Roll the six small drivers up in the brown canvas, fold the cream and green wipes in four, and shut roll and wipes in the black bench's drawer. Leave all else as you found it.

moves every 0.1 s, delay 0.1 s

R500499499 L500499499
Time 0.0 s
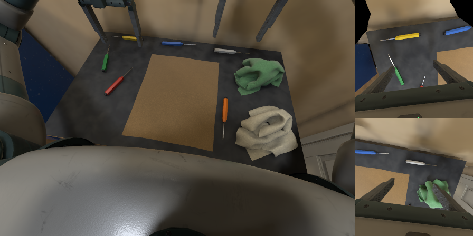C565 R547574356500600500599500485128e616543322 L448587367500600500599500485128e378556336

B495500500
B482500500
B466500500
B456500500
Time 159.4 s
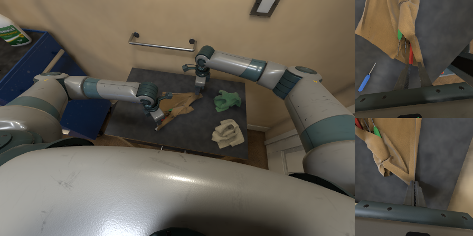C565 R530673370501600500517499599002e599592322 L472672321500600500558500419026e387603325

L492501472500486500503
L494501479500490500500
hold
hold
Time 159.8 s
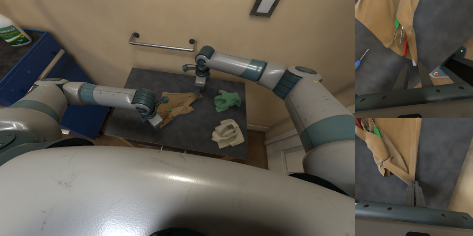C565 R530673370501600500517499599002e599592322 L469673313500600500569500428029e385606321

hold
hold
hold
hold
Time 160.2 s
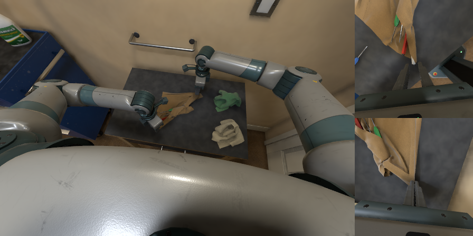C565 R530673370501600500517500599002e599592322 L469673313500600500570500428029e385606321

hold
L500502498
L499504497500501500500
L499506497
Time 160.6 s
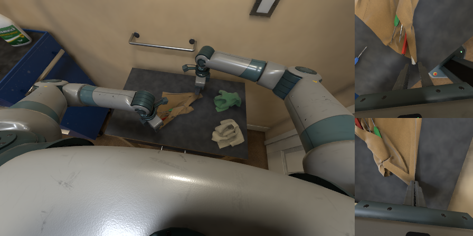C565 R530673370501600500517499599002e599592322 L469673312500600500570500428029e385606321

L499506497500502500500
L499506497
L499507497
L499507497500501500500
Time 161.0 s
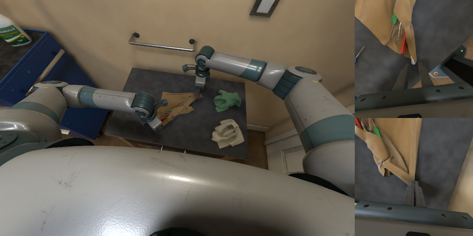C565 R530673370501600500517499599002e599592322 L469675312500600500568500427029e384607320

L499507497
L500507498
L500507499
L501506499e502500502
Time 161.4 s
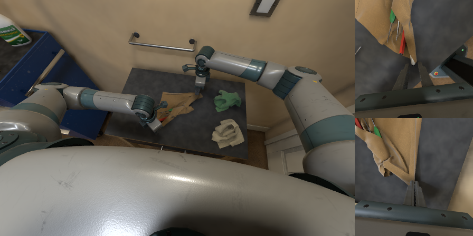C565 R530673370501600500517499599002e599592322 L468678311500600500568500426029e384608319

L501506499
L501506499
hold
L500502499
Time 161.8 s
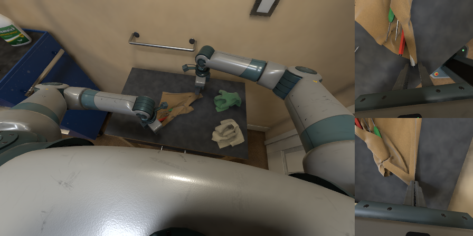C565 R530672370501600500517499599002e599592322 L468680311500600500568500426029e384608319

hold
hold
L500500500500501501495
hold
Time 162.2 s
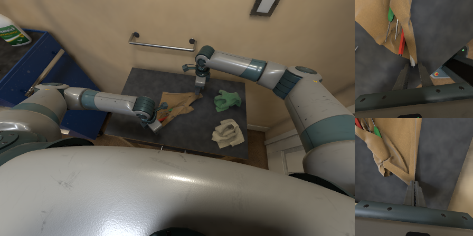C565 R530672370501600500517499599002e599592322 L468680311500600500568500426029e384608319

hold
L500499499501500500495
L498499497
L495499494500500500495
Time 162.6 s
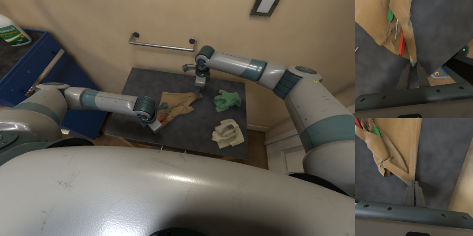C565 R530672370501600500517499599002e599592322 L468680311500600500567500426019e384608319

L492499491
L490499489500500500495
L488499488
L487499487500500500495
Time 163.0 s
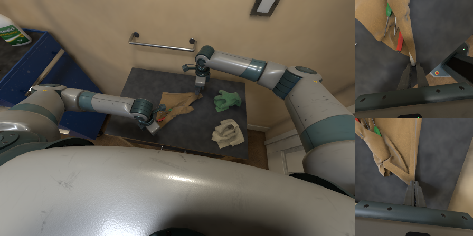C565 R530672370501600500517500599002e599592322 L465680309500600500567500426015e382608318

L487499487
L488499487
L487499487
L488499488
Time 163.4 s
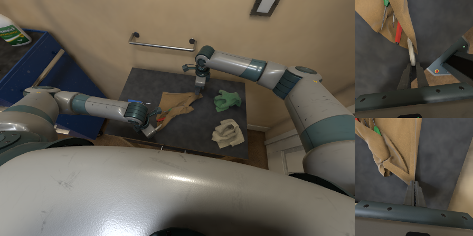C565 R530672370501600500517500599002e599592322 L460680304500600500567500426015e377607313

L490499489
L492499492
L496499495
hold
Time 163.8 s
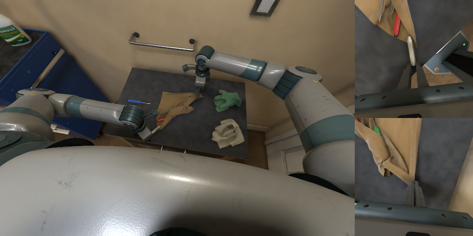C565 R530672370501600500517499599002e599592322 L457680302500600500567500426015e374606311

hold
hold
hold
hold
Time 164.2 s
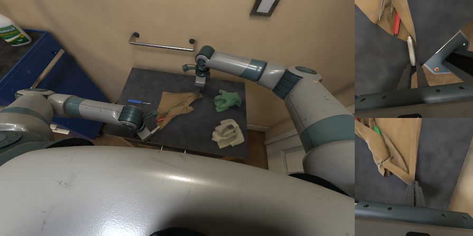C565 R530673370501600500517499599002e599592322 L457680302500600500567500426015e374606311

hold
hold
hold
hold
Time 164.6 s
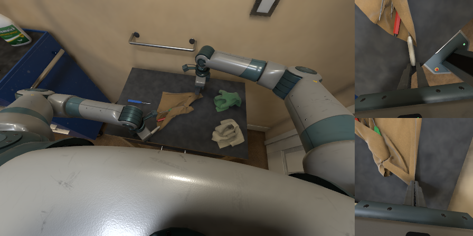C565 R530672370501600500517499599002e599592322 L457680302500600500567500426015e374606311

hold
hold
hold
hold
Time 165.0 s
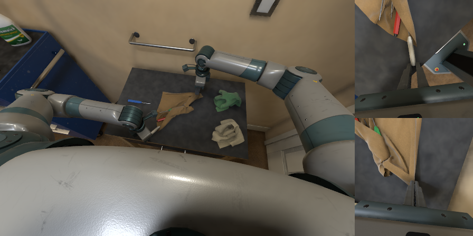C565 R530672370501600500517499599002e599592322 L457680302500600500567500426015e374606311

hold
hold
hold
hold
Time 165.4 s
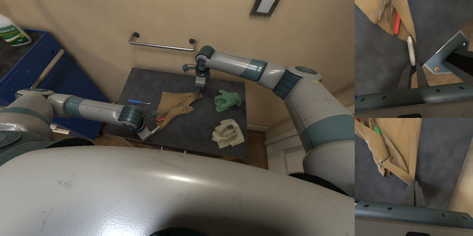C565 R530672370501600500517499599002e599592322 L457680302500600500567500426015e374606311

hold
hold
hold
hold
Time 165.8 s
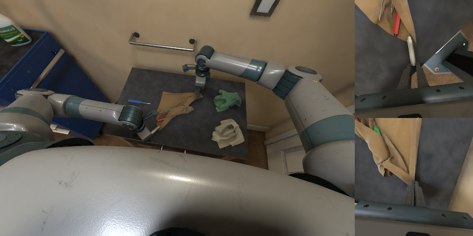C565 R530672370501600500517499599002e599592322 L457680302500600500567500426015e374606311

hold
hold
hold
hold
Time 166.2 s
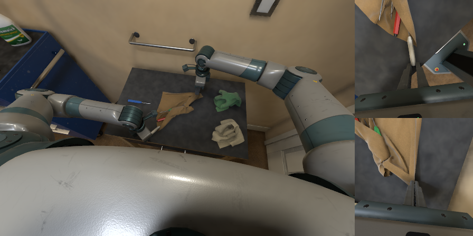C565 R530672370501600500517499599002e599592322 L457680302500600500567500426015e374606311

hold
hold
hold
hold
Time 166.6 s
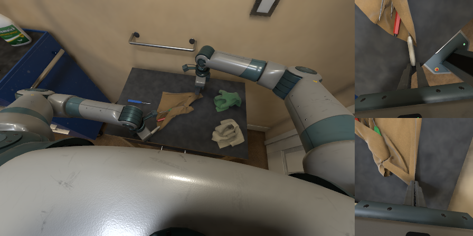C565 R530672370501600500517499599002e599592322 L457680302500600500567500426015e374606311

hold
hold
hold
hold
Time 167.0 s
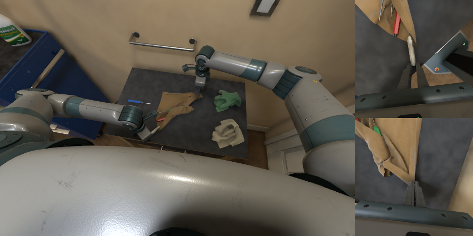C565 R530672370501600500517499599002e599592322 L457680302500600500567500426015e374606311

hold
hold
L496499499500502500500
L492499500500505500500
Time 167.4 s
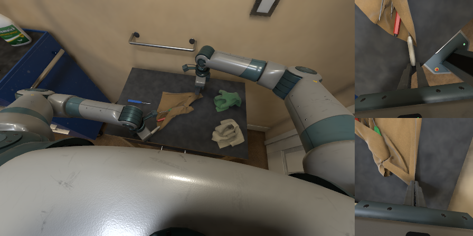C565 R530673370501600500517499599002e599592322 L457680302500600500567500425015e373606311

L486499502500509500500
L482499503500511500500
L479499504500513500500
L478499504500513500500
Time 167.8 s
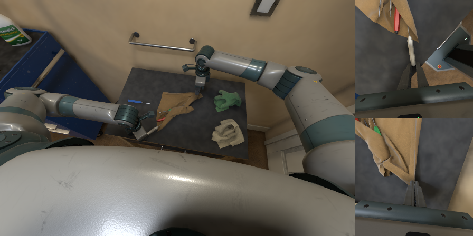C565 R530672370501600500517499599002e599592322 L451680303500600500557500418015e368601309

L477498504501514500500
L477498504501513500500
L478498505500514500500
L479499507500513500500
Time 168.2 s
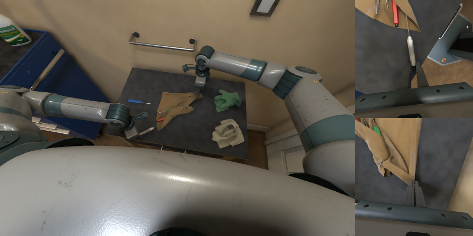C565 R530672370501600500517499599002e599592322 L445680304500600500545500411015e363596306

L479499509500513501500e484477495
L479499511500513500500
L479498513500514500500
L478498514500514500500
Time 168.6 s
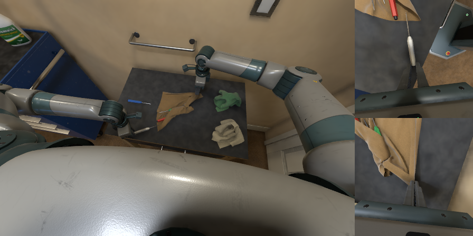C565 R530673370501600500517500598002e599592322 L436680308500600500529500404015e356586303

L479498515500514500500
L479498516501513500500
L479499516501513500500
L479499516501513501500
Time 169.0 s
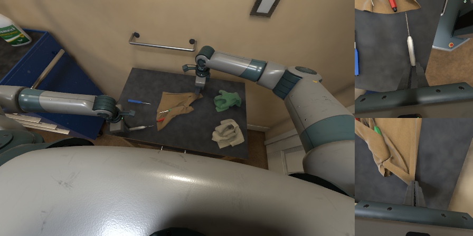C565 R530673370501600500517499599002e599592322 L429680314500600500513500401015e352580299

L479499516500513501500
L480498515500513500500
L481499515500513500500
L483499513501512500500
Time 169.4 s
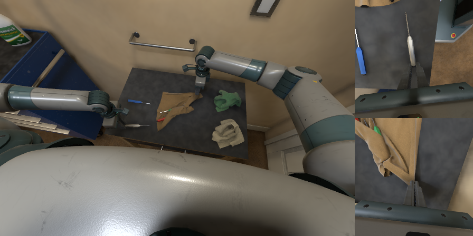C565 R530673370501600500517499599002e599592322 L423680319500600500499500400015e349577297

L484500511501510500500
L486500510500509500500
L489500508500508500500
L492500505500506500509
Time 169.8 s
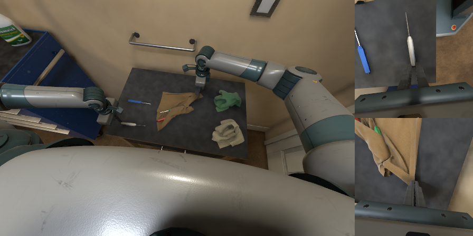C565 R530673370501600500517499599002e599592322 L417680323500600500487500401015e347573295

hold
L498500501500501500515
L500499500500501500513
L501496500
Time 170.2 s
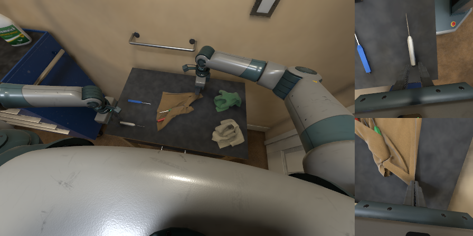C565 R530673370501600500517499599002e599592322 L415680324500600500483500401028e347572294

L501482499
L503469499500499501500
L511471499500497501500
L522482499500494500500
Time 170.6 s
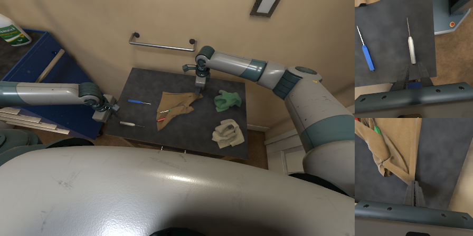C565 R530673370501600500517499599002e599592322 L416673324500600500484500401028e346570294

L537494500500490500503e518514529
L548499501500487500500
L555500502500485500500
L557500501500484500500
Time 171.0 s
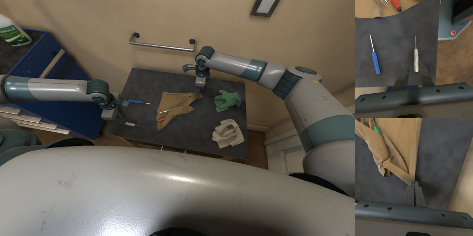C565 R530673370501600500517500599002e599592322 L430672325500600500497500400031e353576304

L557499500500484500500
L558499500500484500500
L558500501500485500500e548529539
L558500501500485500497e550527537
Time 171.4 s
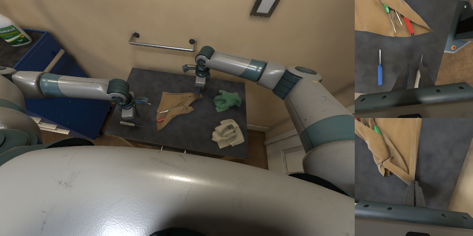C565 R530673370501600500517499599002e599592322 L447672325500600500514500401031e363584314

L558500501501484500500e552526534
L556500501501485500500
L547500500500487500500
L536499500500490500500
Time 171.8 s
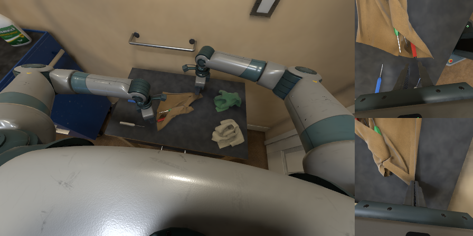C565 R530673370501600500517499599002e599592322 L466673326499600500531500405028e380593326

L521499499
L510499499
hold
hold
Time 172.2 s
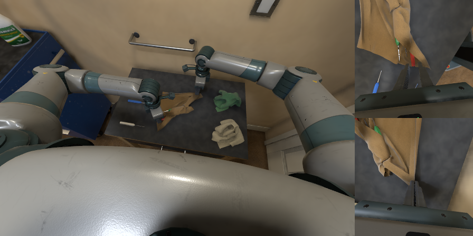C565 R530673370501600500517499599002e599592322 L473673326499600500538500407028e389597330

hold
hold
hold
L500501499
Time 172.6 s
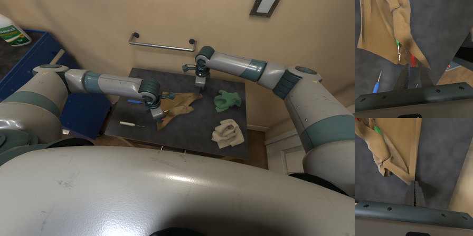C565 R530673370501600500517499599002e599592322 L473673326500600500538500407028e389597330

L500504499
L500506499500501500500
L500507500
L500506500500501499500
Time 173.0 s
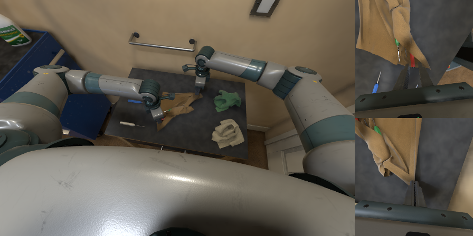C565 R530673370501600500517499599002e599592322 L473674326500600500537500407028e389598330

L500506500
L500506499
L501507499
L501507499
